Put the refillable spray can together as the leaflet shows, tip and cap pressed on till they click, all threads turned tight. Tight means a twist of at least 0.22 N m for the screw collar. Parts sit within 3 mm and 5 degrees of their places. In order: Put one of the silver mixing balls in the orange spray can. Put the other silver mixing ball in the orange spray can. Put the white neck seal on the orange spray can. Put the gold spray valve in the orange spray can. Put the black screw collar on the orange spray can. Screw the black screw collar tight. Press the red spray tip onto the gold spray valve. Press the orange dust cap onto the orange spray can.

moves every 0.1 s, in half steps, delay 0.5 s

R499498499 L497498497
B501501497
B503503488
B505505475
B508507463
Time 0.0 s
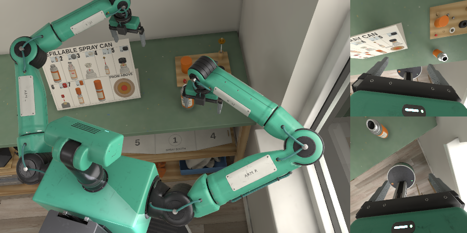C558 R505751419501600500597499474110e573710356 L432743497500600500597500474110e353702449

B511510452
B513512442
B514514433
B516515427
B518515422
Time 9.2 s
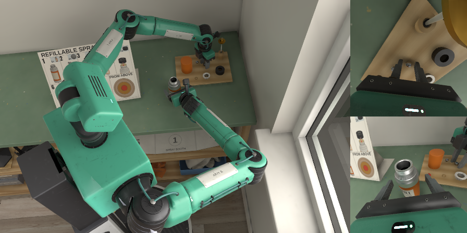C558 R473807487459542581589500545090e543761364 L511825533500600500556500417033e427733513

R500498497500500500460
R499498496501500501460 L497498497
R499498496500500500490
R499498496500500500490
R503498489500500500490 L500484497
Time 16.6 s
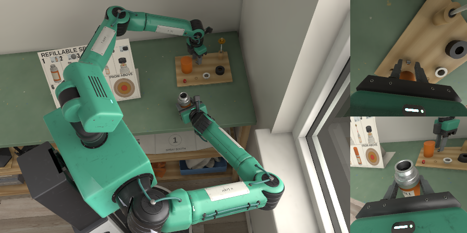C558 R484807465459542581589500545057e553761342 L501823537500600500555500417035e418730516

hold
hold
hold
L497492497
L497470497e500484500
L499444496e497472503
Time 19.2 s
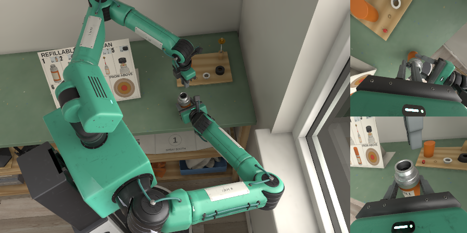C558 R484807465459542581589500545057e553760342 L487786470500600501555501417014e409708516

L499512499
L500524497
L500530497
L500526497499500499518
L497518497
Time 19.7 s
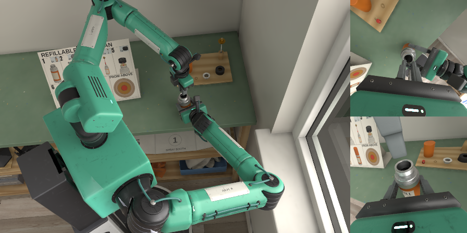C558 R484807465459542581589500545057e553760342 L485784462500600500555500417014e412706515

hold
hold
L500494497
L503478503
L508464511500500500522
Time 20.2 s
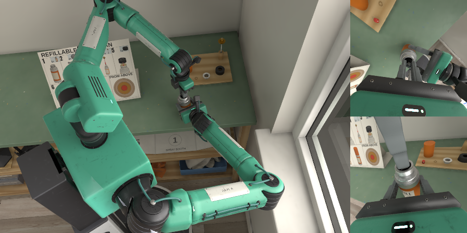C558 R484807465459542581589500545057e553760342 L485790462500600500555500417015e413709516

L522478537
L536504563e501500499
L544524580e506510500
L549530581
L546534581503500500500
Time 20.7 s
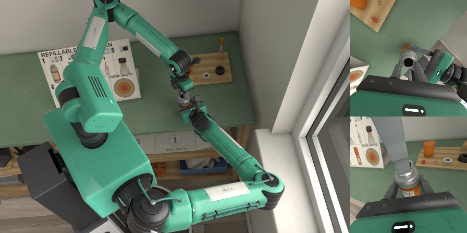C558 R484807465459542581589500545057e553760342 L485790462500600499555499417032e413709516

L546534581
L546534581
L547534580
L547536580e533522493
L546538578e541524491
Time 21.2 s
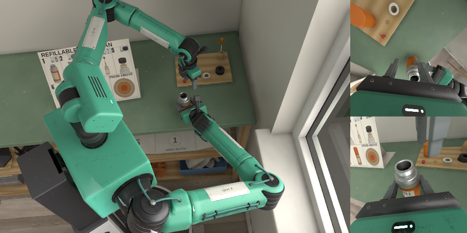C558 R484807465459542581589500545057e553760342 L494791479500600499555499417054e412711516

L539550568e545532489
L531562551
L518560530
L507544510
L501524499
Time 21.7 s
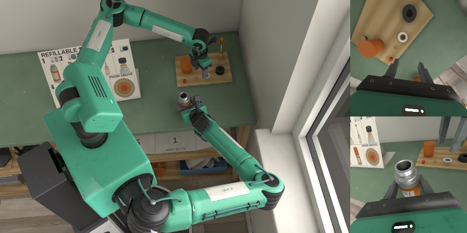C558 R484807465459542581589500545057e553761342 L506801501500600499555500417054e418717515

hold
hold
hold
L497514497
L497530497
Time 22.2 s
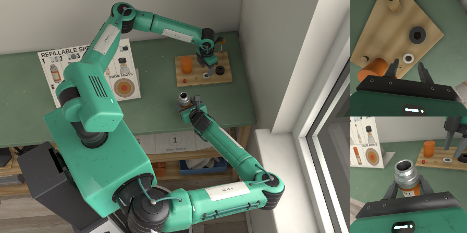C558 R484807465459542581589500545057e553760342 L513815514500600499555500417054e426725514

L497534497
L499528499
L500516497
L499508496
hold
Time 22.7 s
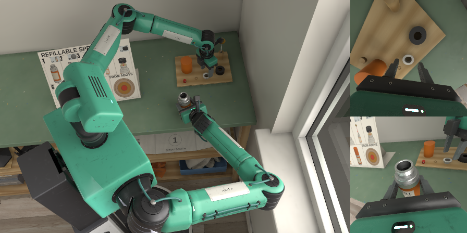C558 R484807465459542581589500545057e553760342 L513816513500600500555500417054e426726514

hold
L500496497500500500460
L500496497500500500460
L499498496500500500460
L497498497500500500490
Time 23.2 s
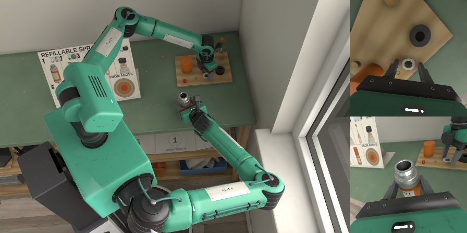C558 R484807465459542581589500545057e553760342 L512824513500600500555500417054e427729513

L497494497500500500490
L497474497500500500490
L499448493501498499500
L488430476501490499500
L475426454500482500500e479456507
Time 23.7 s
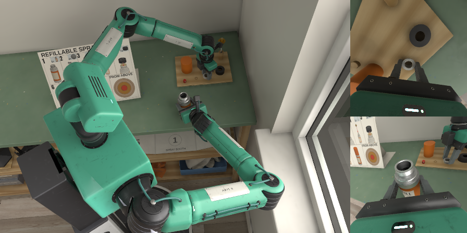C558 R484807465459542581589500545057e553760342 L512824513500600500555500417035e427729513

L462430433499474501500
L454436419499470501500
L450438412499468501500
L451440410499466501500
L451440410499464501500
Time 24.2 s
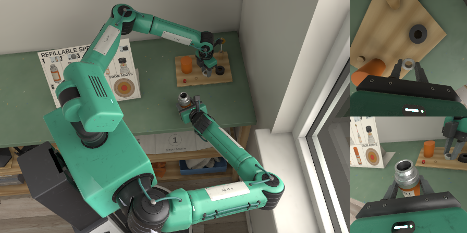C558 R484807465459542581589500545057e553760342 L511815512501600500558500418035e424725514

L451440410499466501500e483466500
L451438410500466500500e489462497
L451440413500466500500e493466496
L454446419499466501500e496472496
L460456427499468501500
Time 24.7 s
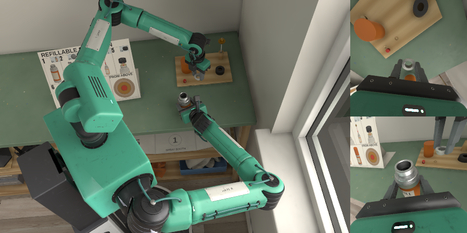C558 R484807465459542581589500545057e553760342 L501799492501600500577500437035e415715516

L472484446499478501500
L483512466
L492518483
hold
hold
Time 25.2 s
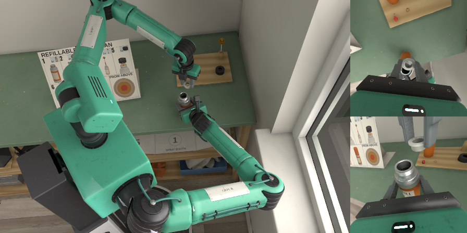C558 R484807465459542581589500545057e553760342 L489784470501600501593499463035e411706515

hold
L500508497
L499518499
L499524499
L499526499
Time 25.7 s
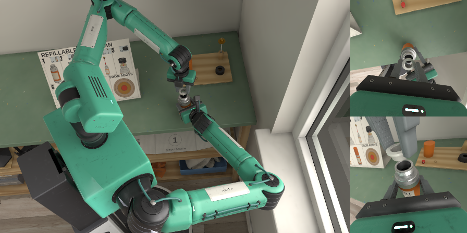C558 R484807465459542581589500545057e553760342 L485784462500600500596500472035e412705515

L500524497
L500520497
hold
L499502496
hold
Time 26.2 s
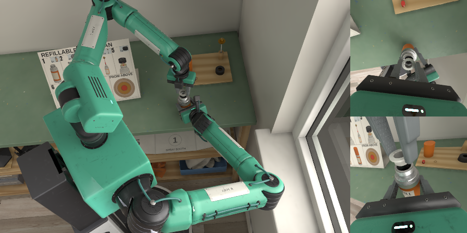C558 R484807465459542581589500545057e553760342 L485787462500600500596500472035e413707515

hold
L499502496500500500515
hold
hold
hold
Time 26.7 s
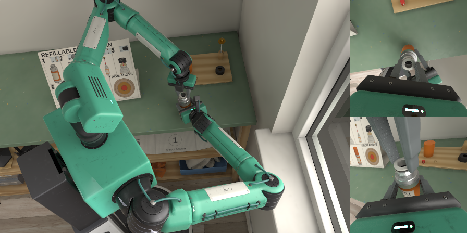C558 R484807465459542581589500545057e553760342 L485791462500600500596500472035e414709515

L500486500
L503466503e497482497
L517456523500502500488e494478497
L535464553500508500500e492488500
L547480577500510500500e497500500
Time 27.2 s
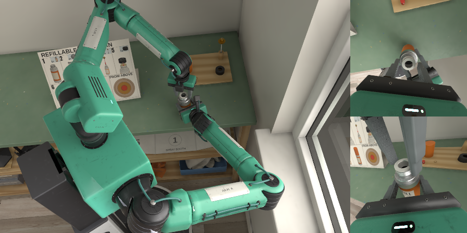C558 R484807465459542581589500545057e553760342 L485792462500600500596500472050e414710515

L551492587500512500500
L553496588501512499500
L553496588503512500500
R499496496 L554496587503510500500
L557496587501510499500e533506493
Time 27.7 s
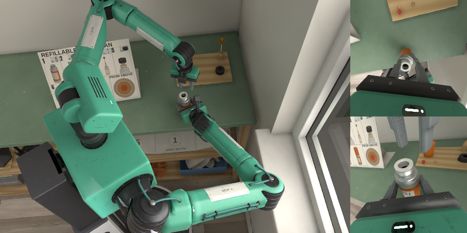C558 R484807465459542581589500545057e553760342 L490785470500600500595500469038e412706515

L556496588501512499500e537506492
L556496588501512499500e541510491
L554496587501512499500e550512488
L554496587503512500500
L554498587503512500500
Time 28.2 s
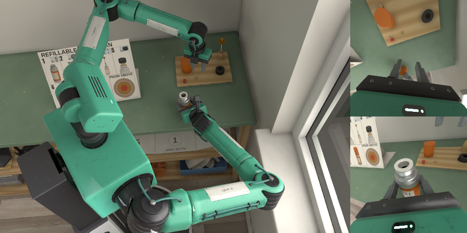C558 R484807465459542581589500545057e553760342 L503784494500600500591500459038e414709515

L557498587501510499500
L554496587501510499500
L554496584503510500500
L547496574503510500500
L536496554503508500500
